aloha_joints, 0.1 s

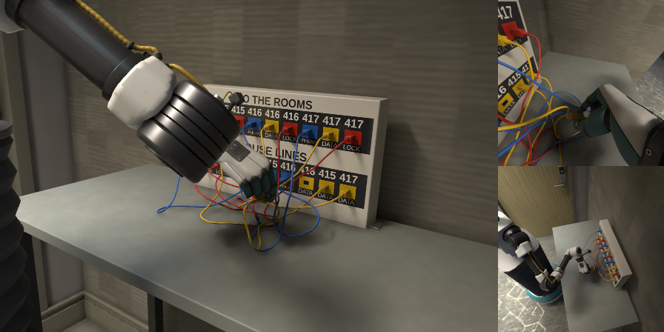R joints -23 52 114 8 -107 161, 265 -562 945, 33 -34 -88, -72 -70 0, 3, tips 14 34 125, 16 59 126, 7 45 63, -10 43 56, -22 42 51. Torso joints 438. Base. Camera -527 -507 1219, 97 -2 -26, -2 -100 3
[-0.400, 0.906, 1.993, 0.139, -1.869, 2.805, 0.03, 0.014, 0.034, 0.125, 0.016, 0.059, 0.126, 0.007, 0.045, 0.063, -0.010, 0.043, 0.056, -0.022, 0.042, 0.051, 0.438, 0.000, 0.000, 0.000]

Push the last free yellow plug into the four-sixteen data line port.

[-0.400, 0.906, 1.992, 0.140, -1.869, 2.805, 0.00, 0.016, 0.045, 0.122, 0.018, 0.047, 0.122, 0.007, 0.045, 0.063, -0.010, 0.044, 0.056, -0.022, 0.042, 0.051, 0.438, 0.000, 0.000, 0.000]
